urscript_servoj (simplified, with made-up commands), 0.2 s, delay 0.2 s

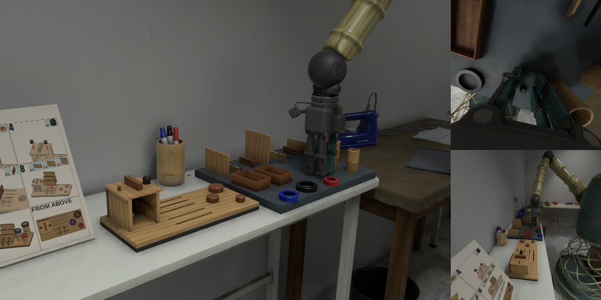R joints 139 24 27 130 -68 -38 69, 549 -144 44, 0 -1 -100, 2 -100 1, 28. Torso joints 411. Camera 20 766 377, 65 -71 -28, -73 -68 2
servoj([2.4187, 0.4110, 0.4649, 2.2765, -1.1889, -0.6656, 1.2078])
rq_move(191)
set_torso([0.411])

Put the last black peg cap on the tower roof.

servoj([2.4111, 0.4024, 0.4581, 2.2762, -1.2000, -0.6507, 1.2175])
